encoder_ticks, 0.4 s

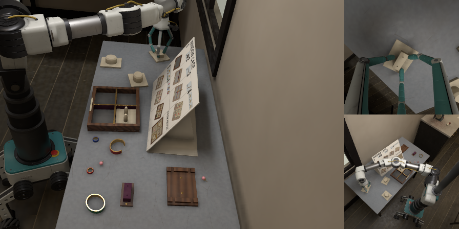R joints 98 -1 -105 40 -77 83 36, 686 87 847, 0 0 -100, -100 -7 0, 46, tips 0 -29 199, 25 14 199, -25 15 199. Torso joints 281. Base. Camera 124 -1174 1707, 36 64 -68, 92 -38 12
3165,2037,857,2501,1172,2989,2452,46,0,-29,199,25,14,199,-25,15,199,281,0,0,2048

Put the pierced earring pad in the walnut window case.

3165,2036,857,2501,1172,2989,2452,35,0,-23,199,20,12,199,-20,12,199,281,0,0,2048
